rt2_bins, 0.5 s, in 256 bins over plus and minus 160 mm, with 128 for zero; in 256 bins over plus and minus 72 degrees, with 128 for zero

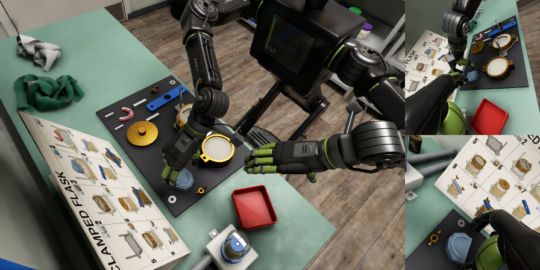R 610 107 964, 0 -1 -100, 99 10 -1, 69, tips 15 5 125, 24 89 125, 6 89 125, -10 40 66, -22 39 60. L 462 289 1076, 1 0 -100, -53 85 0, 96, tips 15 29 114, 21 -122 114, 4 -122 115, -12 -123 112, -29 -119 90. Base. Camera 815 365 1618, -41 -40 -82, -76 64 7

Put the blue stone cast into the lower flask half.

0 130 128 105 129 128 128 70 128 128 128 128 128 128 128 128 128 128 128 128 128 128 128 128 128 128 128 128 128 0 128 128 128 128 128 128 128 128 128 128 128 128 128 128 128 128 128 128
